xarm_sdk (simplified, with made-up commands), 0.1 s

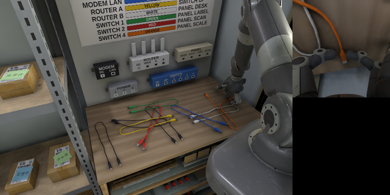R 470 -488 7, 8 -15 -99, 91 -39 13, 21, tips 0 -23 158, 30 118 163, 0 21 160, -30 122 160. Base. Camera 2 438 711, 68 -44 -59, -56 -82 -4
arm.set_servo_cartesian([470.1, -488.2, 7.4, 172.6, 5.9, 66.0])
arm.set_gripper_position(116)
arm.move_thumb(0.0, -23.0, 157.8)
arm.move_index(30.3, 117.8, 163.1)
arm.move_middle(0.0, 21.1, 160.0)
arm.move_ring(-30.3, 121.7, 159.5)
base.move(0.0, 0.0, 0.0)

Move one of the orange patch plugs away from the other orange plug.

arm.set_servo_cartesian([470.2, -488.2, 7.3, 172.6, 5.9, 66.0])
arm.set_gripper_position(139)
arm.move_thumb(0.0, -26.3, 158.0)
arm.move_index(30.3, 123.8, 158.1)
arm.move_middle(0.0, 21.9, 160.6)
arm.move_ring(-30.3, 124.9, 156.9)
base.move(0.2, 0.0, 0.0)
